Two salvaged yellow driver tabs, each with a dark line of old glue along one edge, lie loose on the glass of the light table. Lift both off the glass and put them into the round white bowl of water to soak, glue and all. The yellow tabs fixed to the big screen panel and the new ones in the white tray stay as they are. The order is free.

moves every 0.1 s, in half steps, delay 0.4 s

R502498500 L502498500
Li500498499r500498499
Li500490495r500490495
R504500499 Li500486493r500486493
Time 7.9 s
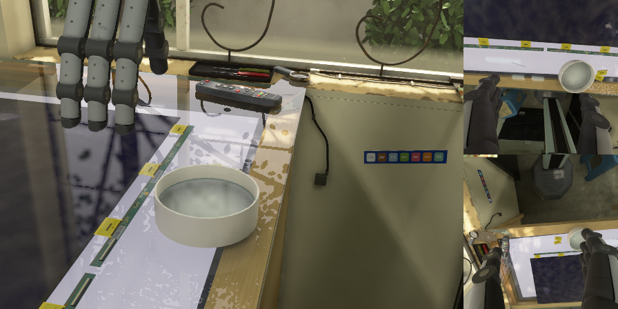C527 R544516449500600500480500402126t500425645i523574647m500574647r477574647e606451493 L478541362500600500519500598126t500576645i523426647m500426647r477426647e537463314

Li500480489r500480489
Li500485491r500485491
Li500487491r500487491
Li500491493r500491493
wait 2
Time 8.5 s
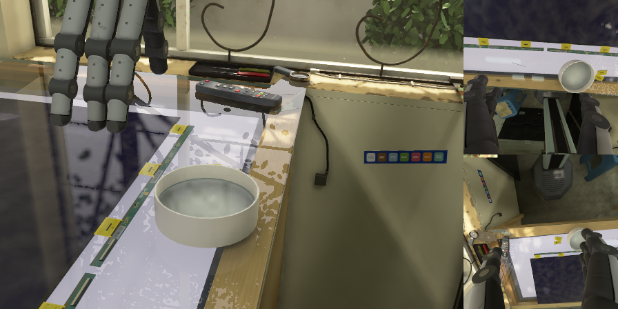C527 R545516449501600500480500402126t500425645i523574647m500574647r477574647e606451493 L478541362500600500519500598126t500576645i523406636m500426647r477406636e537463314

L508504510500486500500t500496500m500504500
L517510531500466500500t500493500m500507500
L527520556500440500500t500490500m500510500
L534526579500418500500t500489500m500510500
L539532592500402500500t500491500m500510500
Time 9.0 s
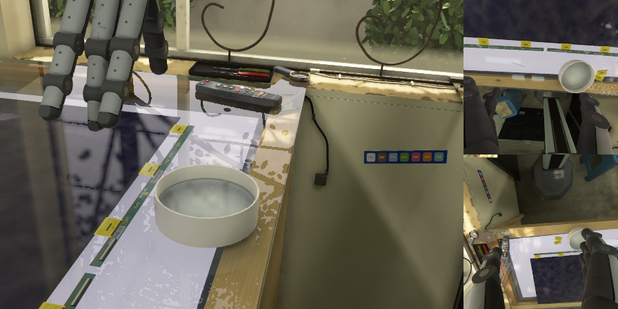C527 R545516449501600500480500402126t500425645i523574647m500574647r477574647e606451493 L479541363500600500515500599126t500575645i523398630m500427647r477398630e537463314

L542536595500398500500t500492500m500510500
L540536589500400500500t500494500m500511500e479518554
L539536584500404500500t500494499m500511500e484514557
L537536582500404500500t500494499m500511500e487514560
L535540582502404500500t500493500m500511500e485522563
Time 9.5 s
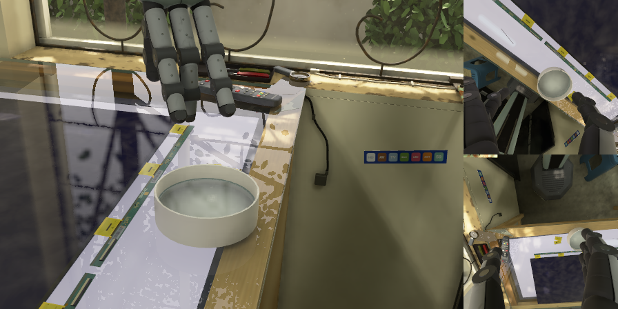C527 R545516449501600500480500402126t500425645i523574647m500574647r477574647e606451493 L486548381500600500452500587103t500562646i523398630m500441647r477398630e531468320

L535544584502404500500t500492500m500511500e490522568
L533550583500402500500t500491500m500512500e491528572
L530554581500398500500t500491500m500512500e492530574
L530562581500396500500t500491500m500512500e487546572
L525566574500398502500t500491500m500512500e485560569
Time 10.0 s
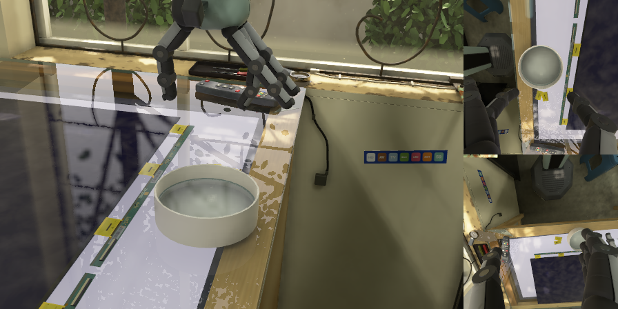C527 R545516449500600500480500402126t500425645i523574647m500574647r477574647e606451493 L497560407500600500400500507075t500552645i523398630m500459647r477398630e526474339

L518574564502402500500t500491500m500506500e490558564
L510572547502416500500t500490500m500506500e493552551
L504556528502446502500t500489500m500504500
L500536510500476502500t500488500
L500516502500492500500t500488500
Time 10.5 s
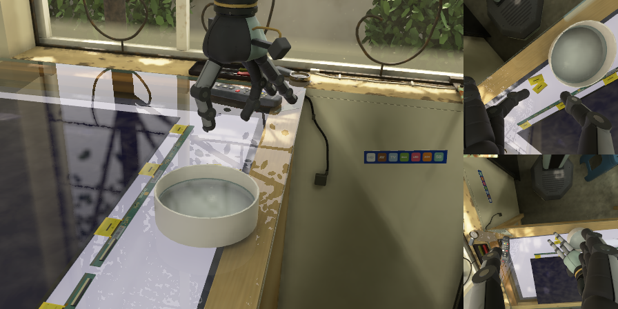C527 R545516450500600500480500402126t500425645i523574647m500574647r477574647e606451493 L503578428500600500435500424046t500540645i523398630m500476647r477398630e523486359

Lt500494498m500510497
Lt500498500m500501500
Lt500497500
Lt500494498i500500499m500505498r500500499
Lt500497500i500499499m500498500r500499499
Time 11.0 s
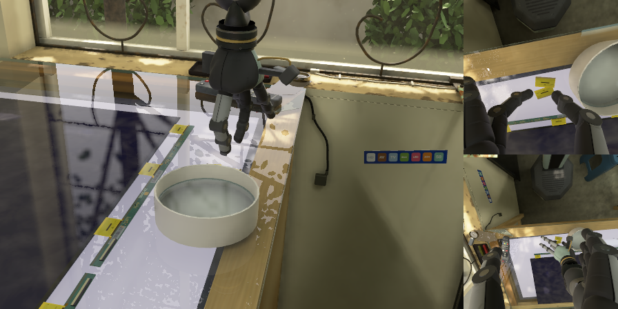C527 R545516449500600500480500402126t500425645i523574647m500574647r477574647e606451493 L503587432500600500457500410026t500525645i523398630m500482646r477398630e522493364

L503496495i500498498r500498498
Li500496496r500496496
L503496495i500497497r500497497
Li500497497r500497497
hold
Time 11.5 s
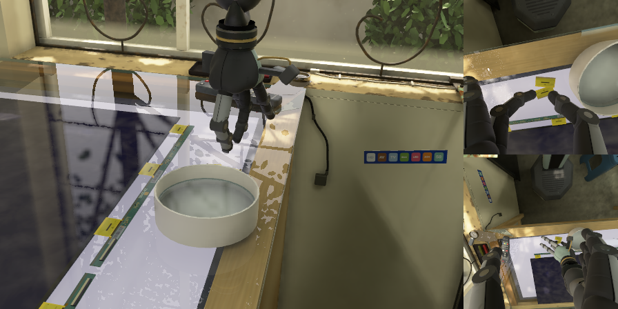C527 R545516449500600500480500402126t500425645i523574647m500574647r477574647e606451493 L503587432500600500456500410021t500521645i523400631m500483646r477400631e522493363

L502500498
L499512494502498500500
L494528491
L493540489500496502500
L494546491
L499536494
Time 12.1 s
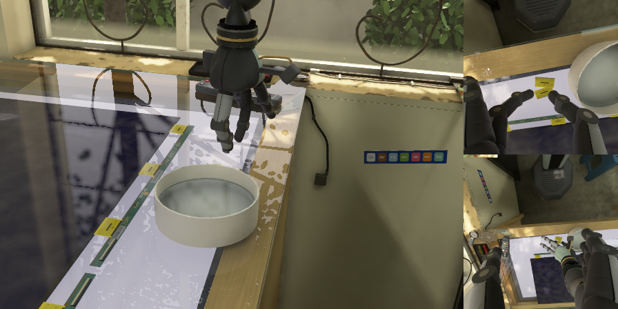C527 R545516449500600500480500402126t500425645i523574647m500574647r477574647e606451493 L503587432500600500457500410023t500522645i523400631m500481646r477400631e522493362

L502524498
L502514498
L502506498
L502502498
hold
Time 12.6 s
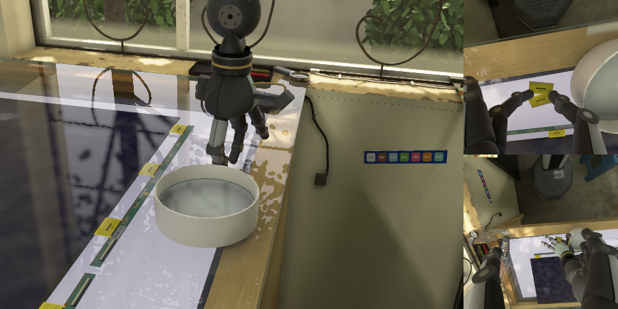C527 R545516449501600500480500402126t500425645i523574647m500574647r477574647e606451493 L501597430500600500459500409023t500522645i523400631m500481646r477400631e520499362

hold
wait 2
Lt500498500i500498498m500502500r500498498
Lt500495500m500504500
hold
Lt500496500m500504500r500497497
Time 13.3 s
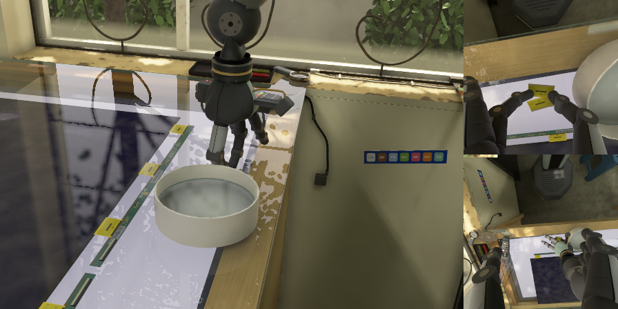C527 R545516449500600500480500402126t500425645i523574647m500574647r477574647e606451493 L501598430499600500459500409023t500521645i523400631m500481646r477400631e519500363

Lt500496500m500504500
L503502497t500496500m500504500
Lm500504500
Lt500497501m500504501
Lt500497501m500504501
